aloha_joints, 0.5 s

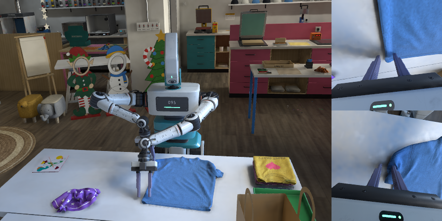R joints 110 39 -120 130 87 -59 -88, 345 -113 782, 7 14 -99, 7 99 14, 33. L joints 84 -16 -100 41 58 -67 -112, 665 -82 782, 57 7 -82, -3 100 6, 44. Torso joints 255. Base. Camera 1928 264 1725, -92 -16 -35, -15 99 -4
[1.463, -0.272, -1.748, 0.723, 1.017, -1.168, -1.951, 0.34, 1.916, 0.681, -2.103, 2.261, 1.521, -1.023, -1.536, 0.26, 0.255, 0.000, 0.000, 0.000]

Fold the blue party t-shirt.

[1.458, -0.277, -1.747, 0.706, 1.017, -1.160, -1.960, 0.34, 1.912, 0.682, -2.105, 2.262, 1.515, -1.021, -1.534, 0.26, 0.255, 0.000, 0.000, 0.000]
